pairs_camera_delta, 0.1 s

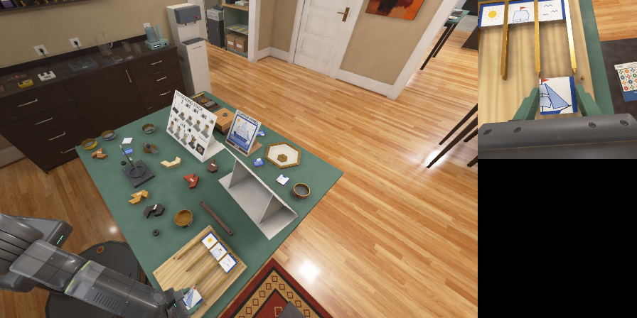R -172 508 721, 42 26 87, 69 53 -50, 57. Base. Camera 1728, -1 -68 -73

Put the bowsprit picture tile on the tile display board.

position x=+1 y=+2 z=+3 grip=+15 | base forward=+0 left=+0 turn_left=+0.0
